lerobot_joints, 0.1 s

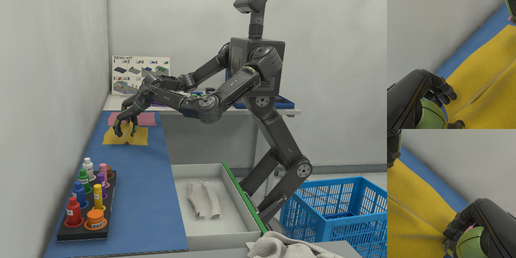R joints 47 23 -52 86 23 -70 43, 595 -109 845, 5 1 -100, 99 9 5, 0, tips 15 39 123, 20 54 125, 4 54 125, -13 50 122, -27 51 109. L joints 54 21 -62 79 30 -65 42, 605 73 839, 2 0 -100, -98 18 -2, 35, tips 15 -22 124, 21 -72 125, 4 -72 125, -13 -73 121, -28 -75 109. Torso joints 430. Base. Camera 558 1432 1321, -18 -93 -32, -98 17 5
{"right_j1.pos": 46.8, "right_j2.pos": 23.4, "right_j3.pos": -52.4, "right_j4.pos": 86.4, "right_j5.pos": 23.0, "right_j6.pos": -70.3, "right_j7.pos": 42.6, "right_grip.pos": 0, "right_thumb_x.pos": 15.5, "right_thumb_y.pos": 39.1, "right_thumb_z.pos": 123.2, "right_index_x.pos": 20.3, "right_index_y.pos": 53.8, "right_index_z.pos": 125.0, "right_middle_x.pos": 3.6, "right_middle_y.pos": 54.4, "right_middle_z.pos": 125.1, "right_ring_x.pos": -12.6, "right_ring_y.pos": 49.8, "right_ring_z.pos": 122.0, "right_little_x.pos": -27.2, "right_little_y.pos": 51.4, "right_little_z.pos": 109.0, "left_j1.pos": 54.2, "left_j2.pos": 20.6, "left_j3.pos": -62.0, "left_j4.pos": 79.0, "left_j5.pos": 29.8, "left_j6.pos": -65.5, "left_j7.pos": 42.0, "left_grip.pos": 37, "left_thumb_x.pos": 14.9, "left_thumb_y.pos": -21.9, "left_thumb_z.pos": 124.2, "left_index_x.pos": 21.0, "left_index_y.pos": -72.1, "left_index_z.pos": 125.5, "left_middle_x.pos": 4.0, "left_middle_y.pos": -72.3, "left_middle_z.pos": 125.3, "left_ring_x.pos": -12.7, "left_ring_y.pos": -72.6, "left_ring_z.pos": 121.3, "left_little_x.pos": -27.8, "left_little_y.pos": -74.6, "left_little_z.pos": 109.1, "t1.pos": 430.0, "forward.pos": 0.0, "left.pos": 0.0, "turn_left.pos": 0.0}

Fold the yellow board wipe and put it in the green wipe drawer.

{"right_j1.pos": 46.8, "right_j2.pos": 23.4, "right_j3.pos": -52.4, "right_j4.pos": 86.4, "right_j5.pos": 23.0, "right_j6.pos": -70.3, "right_j7.pos": 42.6, "right_grip.pos": 0, "right_thumb_x.pos": 15.8, "right_thumb_y.pos": 45.5, "right_thumb_z.pos": 121.1, "right_index_x.pos": 20.1, "right_index_y.pos": 50.3, "right_index_z.pos": 123.8, "right_middle_x.pos": 3.7, "right_middle_y.pos": 52.9, "right_middle_z.pos": 124.5, "right_ring_x.pos": -12.6, "right_ring_y.pos": 50.6, "right_ring_z.pos": 122.0, "right_little_x.pos": -27.1, "right_little_y.pos": 51.4, "right_little_z.pos": 109.0, "left_j1.pos": 53.6, "left_j2.pos": 20.5, "left_j3.pos": -62.3, "left_j4.pos": 78.3, "left_j5.pos": 29.5, "left_j6.pos": -63.7, "left_j7.pos": 41.1, "left_grip.pos": 37, "left_thumb_x.pos": 15.1, "left_thumb_y.pos": -21.3, "left_thumb_z.pos": 124.1, "left_index_x.pos": 21.0, "left_index_y.pos": -72.3, "left_index_z.pos": 125.5, "left_middle_x.pos": 4.0, "left_middle_y.pos": -72.2, "left_middle_z.pos": 125.4, "left_ring_x.pos": -12.7, "left_ring_y.pos": -72.5, "left_ring_z.pos": 121.4, "left_little_x.pos": -27.7, "left_little_y.pos": -74.4, "left_little_z.pos": 109.1, "t1.pos": 430.0, "forward.pos": -0.1, "left.pos": 0.1, "turn_left.pos": 0.0}
